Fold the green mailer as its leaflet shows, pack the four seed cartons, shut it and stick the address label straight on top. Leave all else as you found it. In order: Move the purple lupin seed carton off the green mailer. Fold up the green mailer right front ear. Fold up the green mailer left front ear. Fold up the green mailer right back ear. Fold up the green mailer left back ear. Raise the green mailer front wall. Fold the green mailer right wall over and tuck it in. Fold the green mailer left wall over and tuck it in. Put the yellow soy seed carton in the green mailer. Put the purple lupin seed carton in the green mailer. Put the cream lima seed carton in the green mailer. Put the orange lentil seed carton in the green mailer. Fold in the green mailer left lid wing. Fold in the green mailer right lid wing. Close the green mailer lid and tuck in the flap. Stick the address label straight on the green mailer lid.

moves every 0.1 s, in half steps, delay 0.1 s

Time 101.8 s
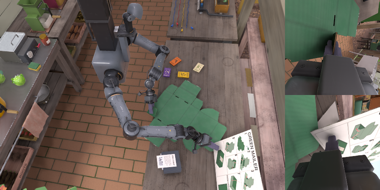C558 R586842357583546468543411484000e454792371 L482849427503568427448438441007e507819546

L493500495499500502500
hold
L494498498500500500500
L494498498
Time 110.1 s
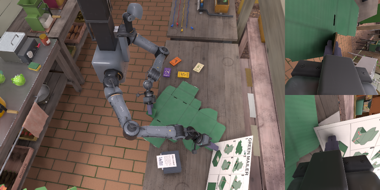C558 R585843357582547468544412484000e454793371 L480849425504568426450438440007e506820544

hold
hold
hold
hold
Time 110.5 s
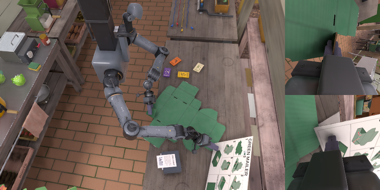C558 R585843357582547468544412484000e454793371 L480849425504568426450438440007e506820544

hold
hold
hold
hold
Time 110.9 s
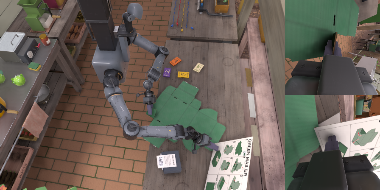C558 R585843357582547468544412484000e454793371 L481849425504568426450438440007e506820544

hold
hold
hold
hold
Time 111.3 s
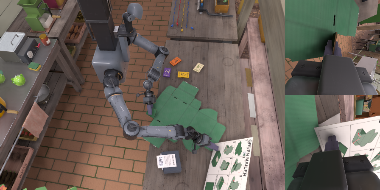C558 R585843357582547468544412484000e454793371 L481849425504568426450438440007e506820544

hold
hold
hold
hold
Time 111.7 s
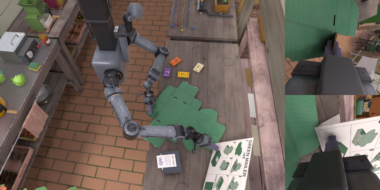C558 R585843357582547468544412484000e454793371 L481849425504568426450438440007e506820544

hold
hold
hold
hold
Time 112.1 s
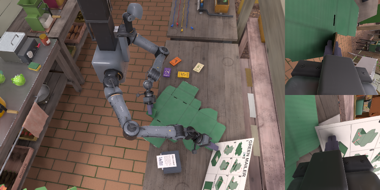C558 R585843357582547468544412484000e454793371 L481849425504568426450438440007e506820544

hold
hold
hold
hold
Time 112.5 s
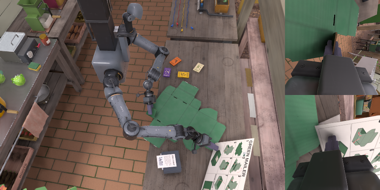C558 R585843357582547468544412484000e454793371 L481849425504568426450438440007e506820544

hold
hold
hold
hold
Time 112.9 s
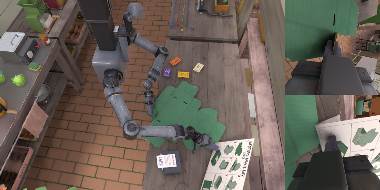C558 R585843357582547468544412484000e454793371 L481849425504568426450438440007e506820544

hold
hold
hold
hold
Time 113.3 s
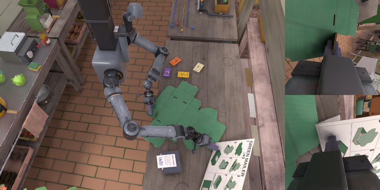C558 R585843357582547468544412484000e454793371 L481849425504568426450438440007e506820544

hold
hold
hold
hold
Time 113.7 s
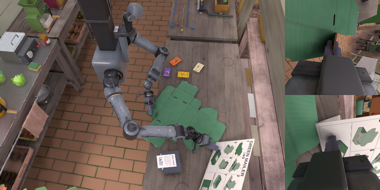C558 R585843357582547468544412484000e454793371 L481849425504568426450438440007e506820544

hold
hold
hold
hold
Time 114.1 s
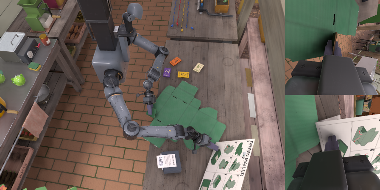C558 R585843357582547468544412484000e454793371 L481849425504568426450438440007e506820544

hold
hold
hold
hold
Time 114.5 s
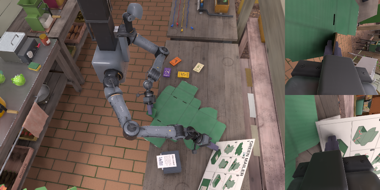C558 R585843357582547468544412484000e454793371 L481849425504568426450438440007e506820544

hold
hold
hold
hold
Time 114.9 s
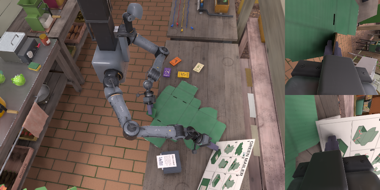C558 R585843357582547468544412484000e454793371 L481849425504568426450438440007e506820544

hold
hold
hold
hold
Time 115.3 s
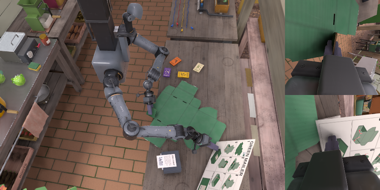C558 R585843357582547468544412484000e454793371 L481849425504568426450438440007e506820544

hold
hold
hold
hold
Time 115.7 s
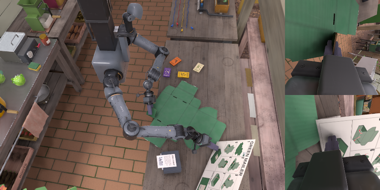C558 R585843357582547468544412484000e454793371 L481849425504568426450438440007e506820544

L497498501
L496498502
L492500504
L491500506e504496505
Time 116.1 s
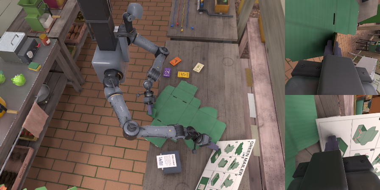C558 R585843357582547468544412484000e454793371 L480848425504568426450438440007e506820544

L490500508
L487500508
L485500507
L484500509
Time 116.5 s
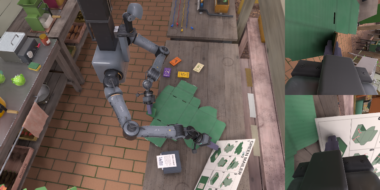C558 R585842357582547468544412484000e453792371 L480849426504567426449438440007e507820544

L483500510
L482500512
L482500512
L482500512
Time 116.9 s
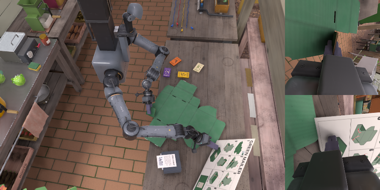C558 R585842358582547469544412484000e453792371 L479849427504567426449438440007e507820545

L482500512
L483500510
hold
hold
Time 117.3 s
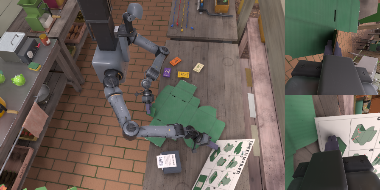C558 R585842358582547469544412484000e453792371 L478849427504567426449438441007e507820545

hold
hold
hold
L488500506
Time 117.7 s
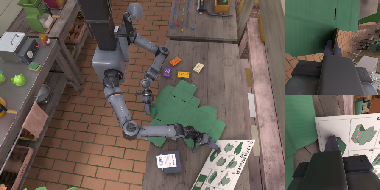C558 R585842358582547468544412484000e453792371 L478849428504567426449438440007e507820545

hold
hold
hold
hold
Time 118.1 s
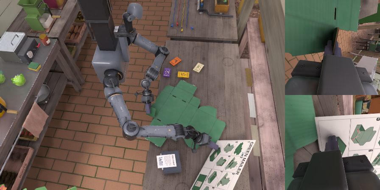C558 R585842357583547468544412484000e453792371 L477849428504567426449438440007e506820545

hold
hold
hold
hold
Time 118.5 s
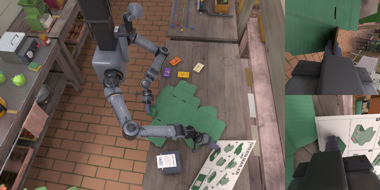C558 R585841357583547468544412484000e453792371 L477849428504567426449438440007e506820545

hold
hold
hold
hold
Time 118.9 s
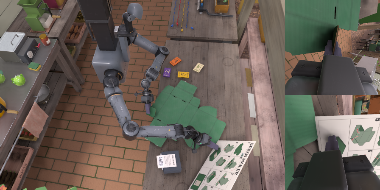C558 R585841357583546468544411484000e453792371 L477849428504567426449438440007e506821545

hold
hold
hold
hold
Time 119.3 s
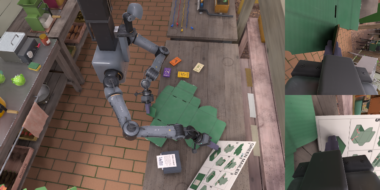C558 R585842357582547468544412484000e453792371 L476849428503567426449438441006e506821545

R502498501
R501484496502502504500 L502498504502500497500
R498470492506506509500 L499500509505502493500
R496458488509508516500 L494500513506504492500
